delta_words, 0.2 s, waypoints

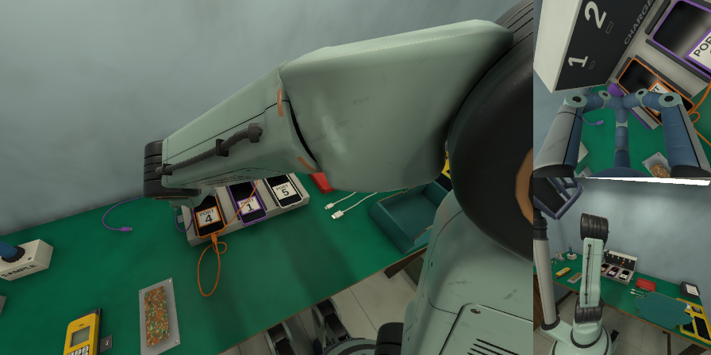R -187 429 340, -22 82 52, 36 57 -74, 0, tips 0 -6 132, 8 4 133, -7 3 133. Base. Camera 558, 0 75 67, 100 0 0

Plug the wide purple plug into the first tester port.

R left 3 down 5 away 8 tipaway 0t500504497i493496495m508496494 B500500500
